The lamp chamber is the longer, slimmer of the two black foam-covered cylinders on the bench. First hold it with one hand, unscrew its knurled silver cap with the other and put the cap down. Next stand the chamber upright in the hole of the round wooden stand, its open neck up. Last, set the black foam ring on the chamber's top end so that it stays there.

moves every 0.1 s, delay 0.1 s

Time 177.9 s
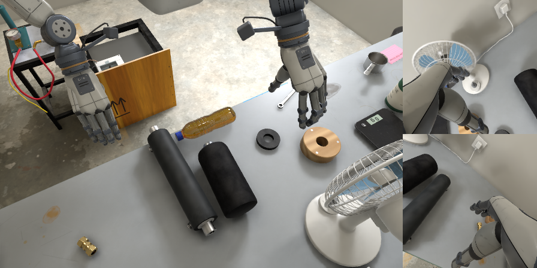C557 R443639351500600501549501413096t515488623i521606624m504606625r487607622l472604602e390537385 L551621348500600499451501587096t515512623i521394624m504394625r487393622l472396602e559603427

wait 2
Ri501500500r500489501l500498501
Ri502500500m501500500r500458494l502476507
Rm502500500r502436467l506446496
Rm502500500r503448447l507438468
Ri501500500r502475456l504461454
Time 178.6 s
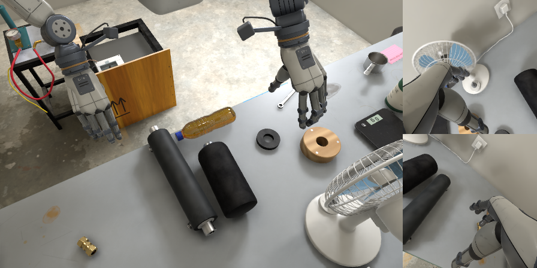C557 R442639351500600501549501413096t515488623i523605624m505606625r488551604l476564606e390537385 L551621348500600499451501587096t515512623i521394624m504394625r487393622l472396602e559603427

Rl502488462
hold
Rr500501495l501501494
Rl500500498e497502502
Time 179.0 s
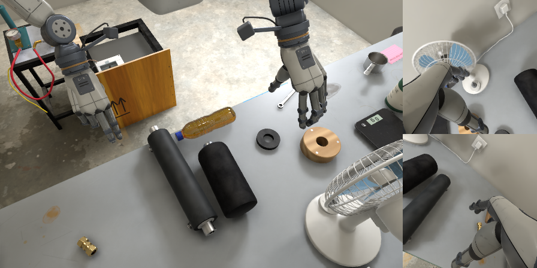C557 R443639351500600501549501413096t515488623i524605624m506606625r490539571l479539561e390537385 L551621348500600499451501587096t515512623i521394624m504394625r487393622l472396602e559603427

Re493506505
Re490508508
Re491510508
Re491509508
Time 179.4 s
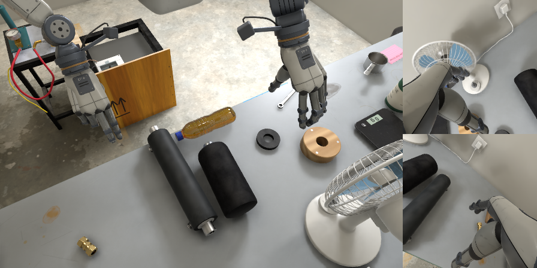C557 R443639351500600501549501413096t515488623i524605624m506606625r490540567l478539560e388539387 L551621348500600499451501587096t515512623i521394624m504394625r487393622l472396602e559603427

Re491509508
Re493510507
Rt500502501i500497501m500498500e493509507 Lt500498501i500502501m500502500r500502500l500502501
R500499498t500512501i500485501m500488500 L492503500500505498500t500496501m500501500r500505500l500503502
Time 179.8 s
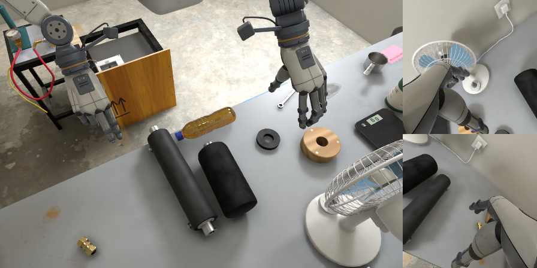C557 R443639351500600501549500413096t515488623i524605624m506606625r490540566l478539560e384544391 L551621348500600499451501587096t515512623i521394624m504394625r487393622l472396602e559603427

R500496496t500511501 L480508500499512496500t500499500i500501500m500501500r500502500l500501500
R499495494t500514501i500489500m500488500 L471513500498518494500t500492502i500504501m500502500r500503500l500501501
R499495492t500512500i500490500m500488500 L465515501498522493500t500499500i500502500m500504500
R499494492t500512500i500496500m500488500 L461516501498524493500
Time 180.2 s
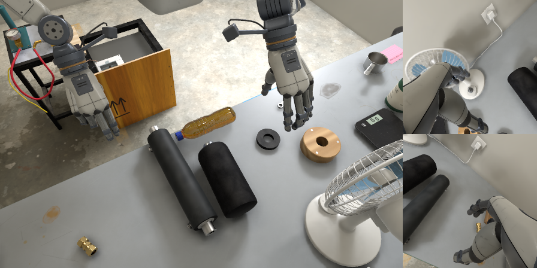C557 R442637350500600501549501413077t515500624i524590626m506594625r490540566l478539560e384544392 L544624348505600497466504594096t515509624i521397625m504395625r487397622l472399604e558605428

R499493492t500505500i500496500m500495500 L458518501497525492500m500502500
R499493491i500501500 L459518501497525492500t500501500
R500494491t500507500i500495500m500497500r500500498l501500499 L459518501498526492500
R500493490t500501500i500500499m500499500r500500499l501500500e501498500 L458518501498526492500
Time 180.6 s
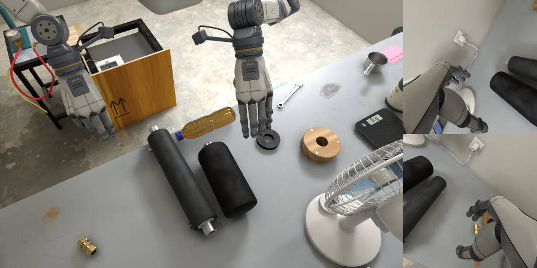C557 R442635346500600501549501413061t515509625i524585626m506585625r490540566l478539560e385541391 L527631348516598490503510599094t515508624i521398625m504399625r488398622l472399604e556609430

R499493490t500509499i500495499m500494499r500500498l500500499e500498501 L458518501497526492500
R499493491t500498500i500499500m500499500r500500501l500500501e502496499 L459518502497526492500
R500493492i500499500e503494498 L459518502497526492500
R500494492e503496498 L459518501498526492500
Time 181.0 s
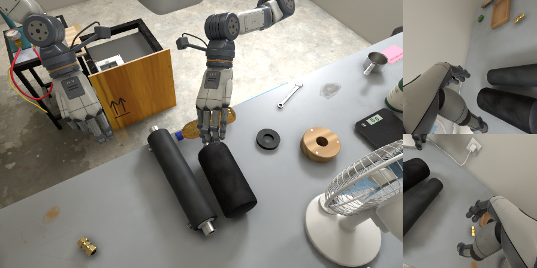C557 R442632342500600501549501413051t515515624i524581625m506581625r490540565l479539559e386540391 L508639347522595478543510590094t515508624i521398625m504399625r488398622l472399604e552610428

R500494492e502497499 L459518501498526492500
R499495493e501498500 L462517501497524492500
R500495493e500500500 L465516501497522493500
R500495494e500499500 L470513501498519494500
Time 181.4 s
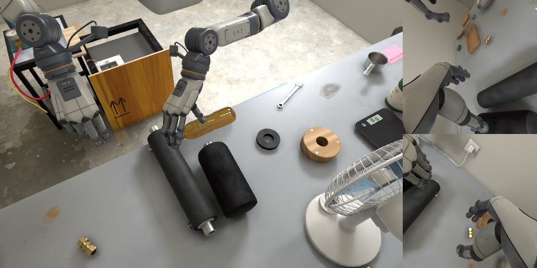C557 R442629338500600501549501413055t515511625i524582625m506582625r490540566l479539560e387538390 L490647347524591466575505566094t515508624i521398625m504399625r488398622l472399604e547609424

R500496495e500499500 L476510501499516496500
R500497496 L485507501499510498500
L495503500500504499500
hold
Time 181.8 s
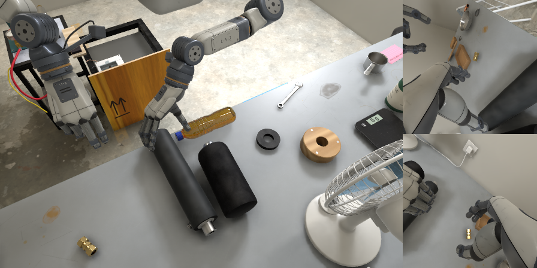C557 R442627336500600501549501413055t515511625i524582625m506582625r490540566l479539560e387538390 L480652347522588458589500547094t515508624i521398625m504399625r488398622l472399604e542607420

hold
hold
R500503500e499503501 L500502500e501502500
R500509500e499509501 L500508500e501508500
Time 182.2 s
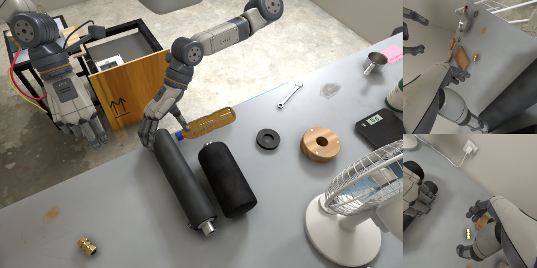C557 R442627336500600501549501413055t515511625i524582625m506582625r490540566l479539560e387538390 L479652347522588458589500546094t515508624i521398625m504399625r488398622l472399604e542607419

R500516500e500516501 L500516500e501516500
R500522500e499522500 L500522500e500521501
R500526500e498527499 L500527500e499523502
R499524500e498524500 L500524500e500521501
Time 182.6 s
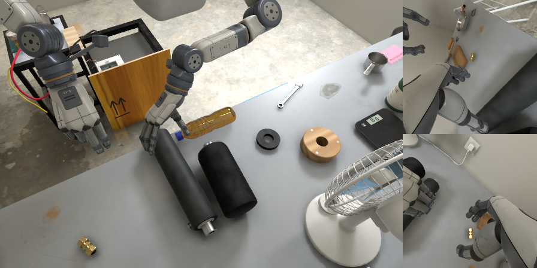C557 R442634336500600501549501413055t515511625i524582625m506582625r490540566l479539560e387545390 L479658347522588459589500546094t515508624i521398625m504399625r488398622l472399604e542613419

R500522500e499522500 L500522500e500521500
R500519500e500520500 L500519500e501520500
R500520500e500520500 L500520500e500520500
R500519500e500519500 L500519500e500520500
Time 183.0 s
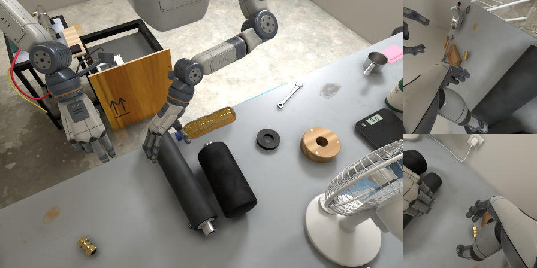C557 R442644336500600501549501413055t515511625i524582625m506582625r490540566l479539560e386555390 L479669347522588458589500546094t515508624i521398625m504399625r488398622l472399604e542623420

R500519500e501519500 L500519500e501520500
R500518500e501518501 L500518500e501520500
R500515500e502514501 L500515500e502519499
R501508500e502507501 L500508500e501512499
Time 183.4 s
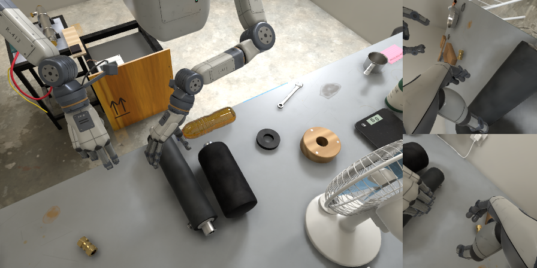C557 R442653336500600501549501413055t515511625i524582625m506582625r490540566l479539560e386564390 L479677347522588458589500546094t515508624i521398625m504399625r488398622l472399604e542632420

Le501504500
hold
hold
R499501500
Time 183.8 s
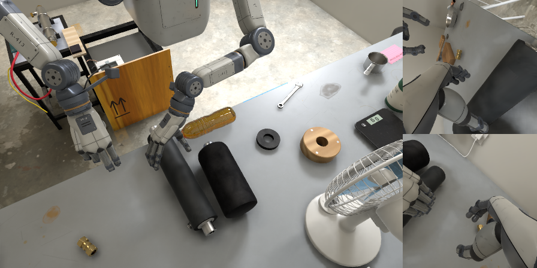C557 R442655336500600501549500413055t515511625i524582625m506582625r490540566l479539560e387565390 L479679347522588458589500546094t515508624i521398625m504399625r488398622l472399604e542635419

L500501500
L501508499
L503518496
L504526494
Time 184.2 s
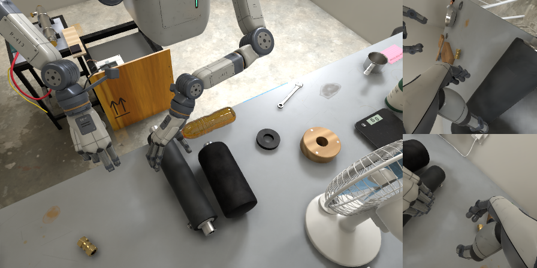C557 R442655336500600501549501413055t515511625i524582625m506582625r490540566l479539560e387565390 L480681347522588458589500546094t515508624i521398625m504399625r488398622l472399604e542635419

L505530493e494503501
L505530493499500500500e496499498
L505527493e495499497
L504522494e494501498
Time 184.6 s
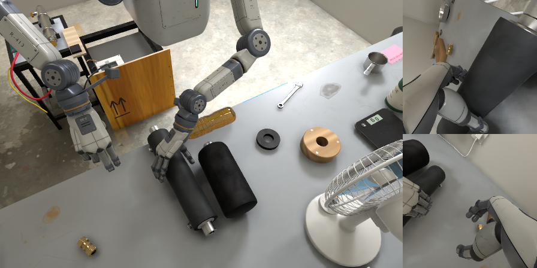C557 R442655336500600501549501413055t515511625i524582625m506582625r490540566l479539560e387565390 L482694344522588458589500546094t515508624i521398625m504399625r488398622l472399604e540636420

L503517496e493502500
L501511498e495501500
Li500501501
L502504500
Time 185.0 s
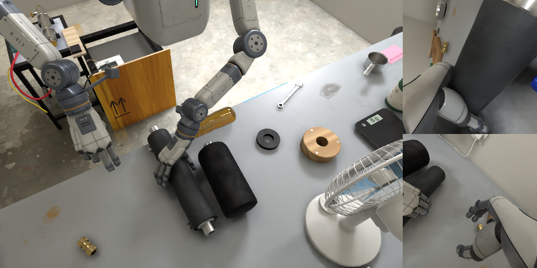C557 R442655336500600501549500413055t515511625i524582625m506582625r490540566l479539560e387565390 L483700342521588458589501546096t515509624i521398625m504399625r488398622l472399604e537636419

Li500503501m500501500r500501500l500499500
Li500503501m500505500r500505500l500502501
Li500502501
Lm500505500r500505500l500505502
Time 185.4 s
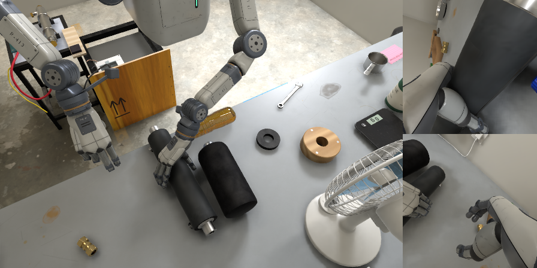C557 R442655336500600501549500413055t515511625i524582625m506582625r490540566l479539560e387566390 L483700342521588458589501546095t515510624i521396625m504402625r488402622l472401605e537636419

Lm500505500r500505500l500505502
Li501500500m500505500r500505500l500505502
Lm500505500r500505500l500506502
Lm500505500r500505500l500505501
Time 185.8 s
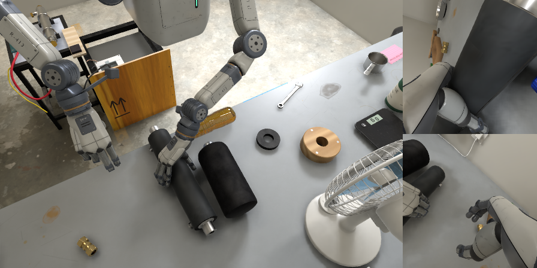C557 R442655336500600501549500413055t515511625i524582625m506582625r490540566l479539560e387565390 L483700342521588458589501546093t515510624i521396625m504407625r488407622l473410609e537636419

Lm500505500r500505500l500503500
Lm500505500r500505500l499497499
Lm500505500r500505500l499495499
Lm500505500r500505500
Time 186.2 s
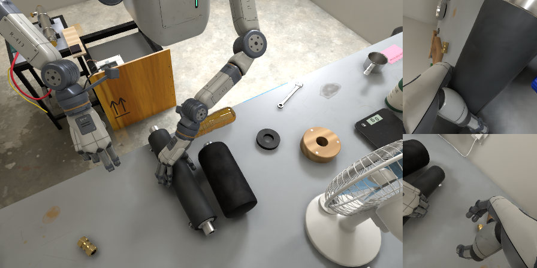C557 R442655336500600501549500413055t515511625i524582625m506582625r490540566l479539560e387565390 L483700342521588458589501546089t515509624i521396625m504414625r488414622l473414610e537636419

Lm500505500r500505500
Lm500505500r500499500
Lt500492502i499504501m500501500r500496500
Lt500479503i499510502m500503499
Lt501468503i499516504m500506499
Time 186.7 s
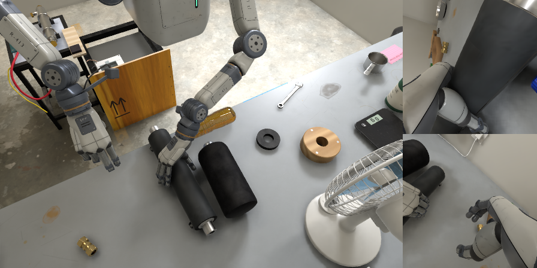C557 R442655336500600501549500413055t515511625i524582625m506582625r490540566l479539560e387565390 L483700342521588458589501546085t515508624i521397625m504417625r488413622l472410609e537636419

Lt501468502i500515503m500508498r500503500l500501500
Lt501474501i500514502m500509498r500504500
Li500512502m500510498r500503500
Li500507501m500511498r500498500l500498500
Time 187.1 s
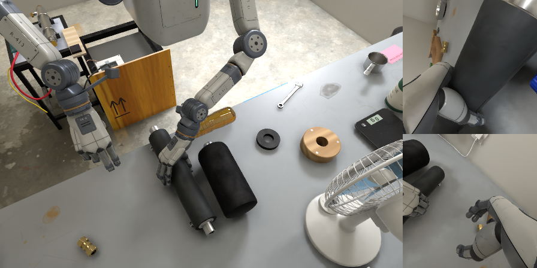C557 R442655336500600501549500413055t515511625i524582625m506582625r490540566l479539560e387565390 L483700342521588458589500546067t515494626i520406627m504419625r488414622l472411609e537636419

hold
L501495500
L501483501
L499468501t500484500r500502500l500501500
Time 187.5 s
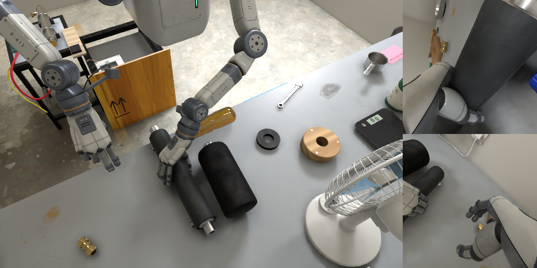C557 R442655336500600501549501413055t515511625i524582625m506582625r490540566l479539560e387566390 L484699342522588459589499546062t516491627i520409628m504419625r488412622l472409609e538636419

L497455502
L498447503
L498443503t498485500i501504501r500498500l500499500
L499442503500499500500
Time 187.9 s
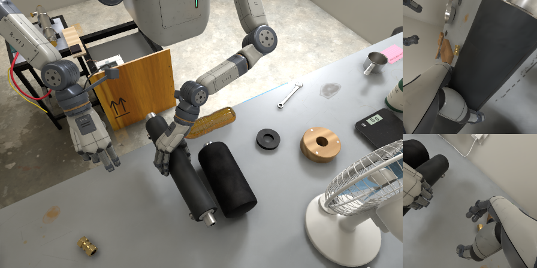C557 R442655336500600501549501413055t515511625i524582625m506582625r490540566l479539560e387565390 L483677343521588458589500546062t516491627i521409628m504419625r488414622l472410609e545630417

L501443504
R504499502501501497500 L511448506500495500500t498484500r500502500l500502501
R510498504503503494500 L525456509500490500500
R517498506505504490500 L538469511500485500500
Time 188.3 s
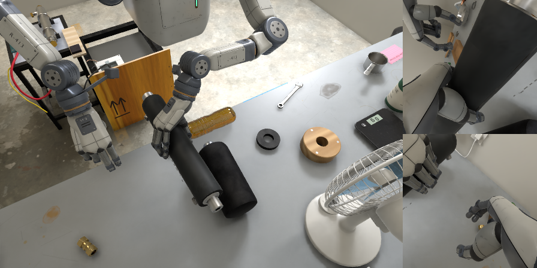C557 R443655337503600502548500412055t515511625i524582625m506582625r490540566l479539560e387566390 L486658346523588459586501551063t515491627i521407628m504420625r488413622l472410609e549624414

R522497508507505487500 L545484512500482500500m500509498r500498500e526495514
R526497509509507484500 L549493512500480499500e527499518
R529496511510508481500 L549496512500481499500e524501520
R532496512511508479500 L550498513500480500500r500502500e523501522
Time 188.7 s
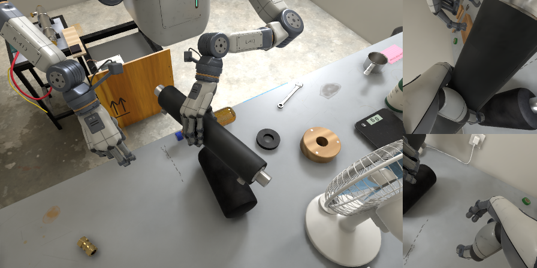C557 R454653341525596512540502408055t515511625i524582625m506582625r490540566l479539560e386568389 L506652351533588467570500571063t514491627i521407628m505420625r488412622l472411609e560622420

R534496512511508478500 L549497513500480500500
R534497513511509478500 L550498513500481499500
R533498513511509479500 L549497512500481499500m499509499r500498500
R533498513510508480500 L547497512500482499500
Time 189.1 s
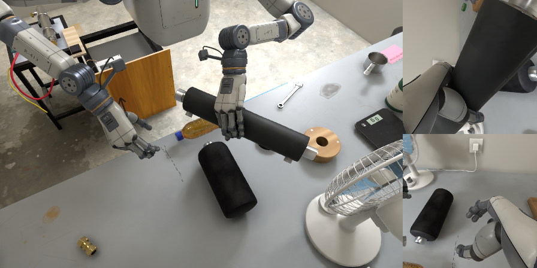C557 R472651347559577523527508404055t515511625i524582625m506582625r490540566l479539560e383582388 L531652358542588479543500590063t514491627i521407628m505419625r488414622l472411609e571622433

R530498511509508481500 L543497511500483500500
R527498510509508483500 L539498510501485500500t500484500i500505501r500502500
R527499511509507483500 L538498509501485499500
R526499511509506484500 L536498509500486499500
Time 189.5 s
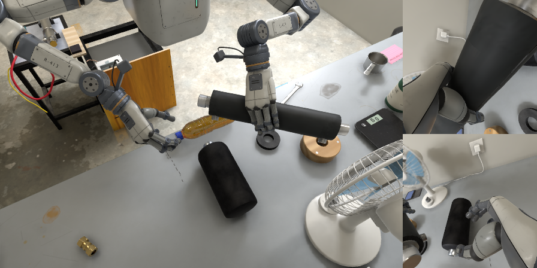C557 R484649352578558525520514403055t515511625i524582625m506582625r490540566l479539560e383591387 L547651363545589489524500597064t514491627i521406628m505420626r488413622l472411609e576622440

R527499511509506484500 L536498509500486500500m499508498r500498500e510493515
R531498512510508481500e509539496 L538497509500485500500e510492515
R534497514511509479500e511554504 L539497509500485499500e508494514
R533499514510509480500e514562514 L534498509500487499500r500502500e506496512
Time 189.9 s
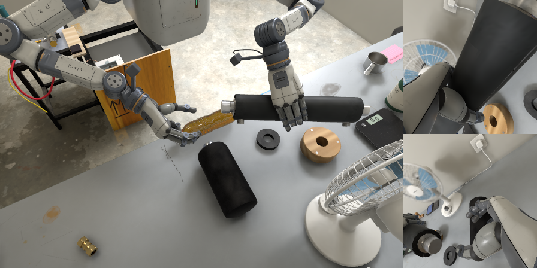C557 R498648357592531522515524404055t515511625i524582625m506582625r490540566l479539560e387604383 L564651368546589500501500600064t515491627i522405627m504420626r488412622l472411609e580619446

R531498512509508481500e518561521 L524497507500491499500e504496508
R527499511508507484500e520555526 L512497503
R519499508512506489500e517537518 L502497501500499500500m500507499r500498500
R509499504523503496500e508505493
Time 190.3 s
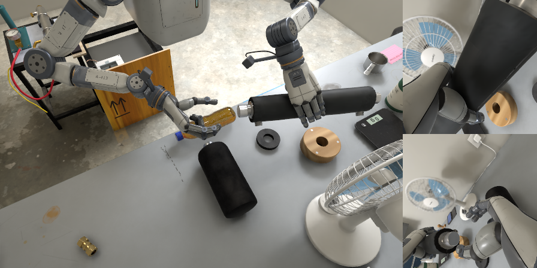C557 R511646362599503513512534407055t515511625i524582625m506582625r490540566l479539560e395629392 L573651370547588505490500600064t515491627i521405627m504420626r488414622l472411609e582618450

R502499501531500502500e500478472
R500500500534500504500 L499498499t500485500r500502500
R499501500534500505500
R499500501535500504500
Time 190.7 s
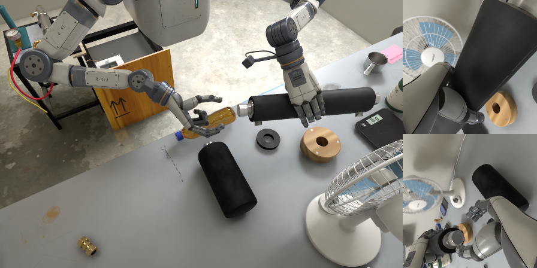C557 R512646362599500512508577436055t515511625i524582625m506582625r490540566l479539560e397623382 L573651370546588505490500600064t515491627i521405627m504420626r488413622l472411609e582618450

R499500500534500504500 Lr500498500
R499500500534499504500
R499500500533499504500
R500500501534500504500 Lr500502500
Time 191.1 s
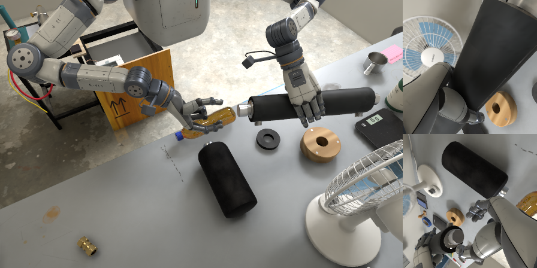C557 R512646362599500512502598482055t515511625i524582625m506582625r490540566l479539560e398615375 L573651370546588505490500600064t515491627i521405627m504420626r488412622l472411609e582618450

R500500502538500504500
R500499501539500504500
R501498501527499502500 Li500507501r500498500
hold
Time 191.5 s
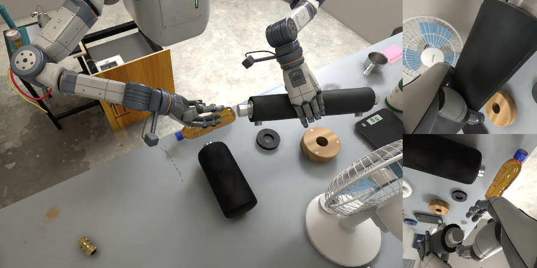C557 R512646362599500512496595530055t515511625i524582625m506582625r490540566l479539560e402615372 L573651370546588505490500600064t515491627i521405627m504420626r488414622l472411609e582618450

R500499501502500500500
Lt500482498i500507500m499512498r500504500
R500500501
R508501504
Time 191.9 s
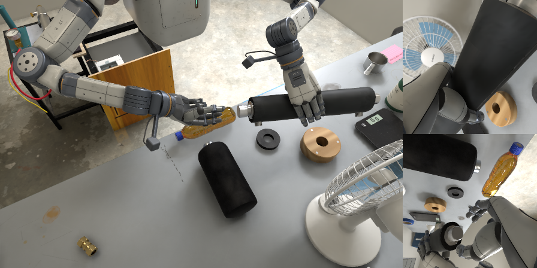C557 R512646362599500512496594534055t515511625i524582625m506582625r490540566l479539560e403616372 L573651370546588505490500600059t516489626i521410628m504419627r488414622l472411609e582618450

R519502507500500501500 Lt499481497i500507499m500516497r500504500
R525502508499500502500 Lt499480496i500507499m500518496
R524502507 Lt499479496i500507499m500519496r500504500
R521502506 Lt498478496i500506499m500521495r500504499
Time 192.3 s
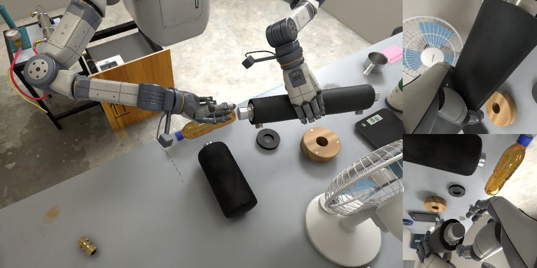C557 R521647365599502513494594534055t515511625i524582625m506582625r490540566l479539560e409619369 L573651370546588505490500600054t516488625i521417627m504420627r487417622l472411609e582618450

R516501503
R510500501 Li500503500m501520495r500505500
hold
hold
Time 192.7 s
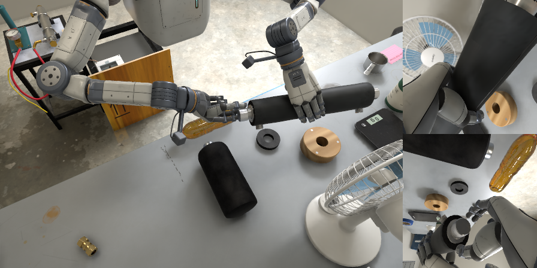C557 R527647366599502512494594534055t515511625i524582625m506582625r490540566l479539560e415622367 L573651370546588505490500600052t516488625i521420626m503421627r487418622l472411609e582618450

Rt500503500i500496501m500496500 Lt497477496i501501500
Rt500504500i500495501m500495500
Rt500504500i500495500m500495500
Rt500504500i500495500m500495500 Lt496477496i500501500r501504499
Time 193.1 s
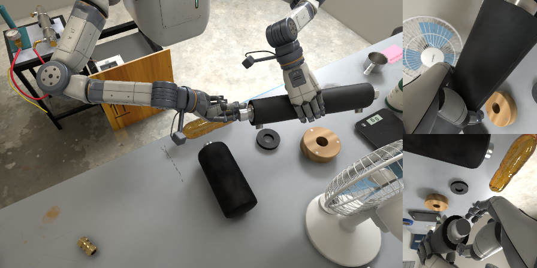C557 R527647366599502512494594534048t515515625i524577626m506577625r490540566l479539560e415622367 L573651370546588505490500600052t517488625i522420626m504422627r487419622l472411609e582618450

Rt500504500i500494500m500495500
Rt500504500i500495500m500495500
Rt500505500i500494500m500495500
Rt500505500i500494500m500495500
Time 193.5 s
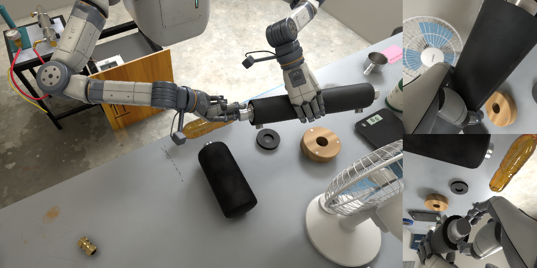C557 R527647366599502512494594534039t515518625i524572626m506572625r490540566l479539560e415622367 L573651370546588505490500600052t516488625i522420626m504422627r488419622l472411609e582618450

Rt500505500i500494500m500495500 Lt495477496r500504500
Rt500505500i500494500m500495500
Rt500505500i500500499m500495500
Rt500501500m500495500
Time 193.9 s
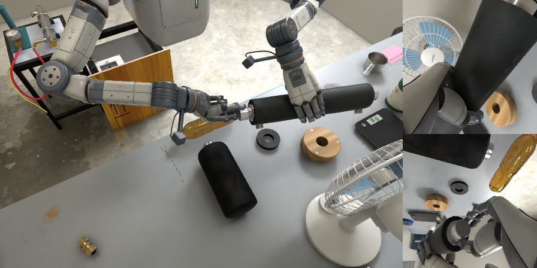C557 R527647366599502512494594534028t515523625i524567626m506566625r490540566l479539560e415622367 L573651370546589505490500599052t516488624i521420626m504422627r487418622l472411609e582618450

Rm500495500
Rm500495500
Ri500501501m500495500
Rm500495500
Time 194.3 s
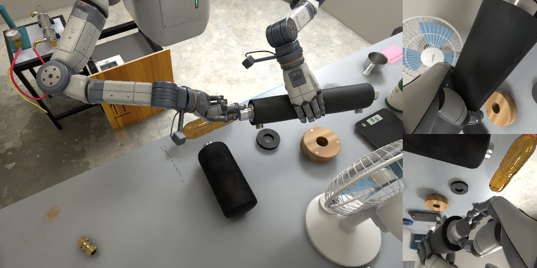C557 R527647366599502512494594534025t515524625i524569625m506560626r490540566l479539560e415622367 L573651370546588505490500599052t516488624i521420626m504422627r487418622l472411609e582618450

Rm500495500
Ri500500499m500495500 Lt494478496m501520494
Rm500494499
Rt500509498i500494499m500497498r500500499l500500499
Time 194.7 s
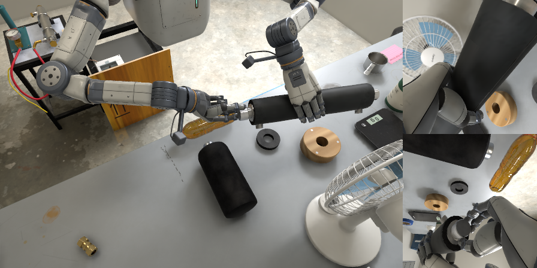C557 R527647366599502512494594534023t515524625i524569625m506554626r490540566l479539560e415622367 L573651370546588505490500599052t515488624i521420626m504422627r487418622l472411609e582618450

Rt501516496i499491498m500495496r500500497l501500497
Rt501517496
Rt502512497i499492498r500500497
Rt503508498i499491498m500499500r500500497l501500497
